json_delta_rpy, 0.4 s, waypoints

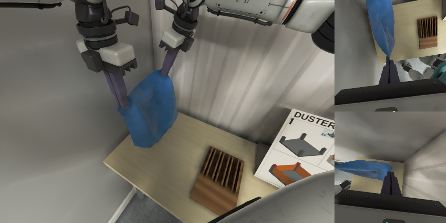R 601 -204 328, 30 22 -93, 58 -81 0, 2. L 477 -24 329, 2 -3 -100, -82 -58 0, 2. Base. Head -22 44. Camera 146 -31 587, 67 -27 -70, -38 -93 0

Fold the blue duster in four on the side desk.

{"right": {"position": {"x": 26.5, "y": 14.1, "z": -34.0}, "rotation": {"roll": 0.0, "pitch": -0.2, "yaw": 0.1}, "grip": 0.00}, "left": {"position": {"x": 20.7, "y": 21.1, "z": -35.5}, "rotation": {"roll": 0.0, "pitch": -0.1, "yaw": 0.1}, "grip": 0.00}, "head": {"pan": -0.1, "tilt": 0.0}}
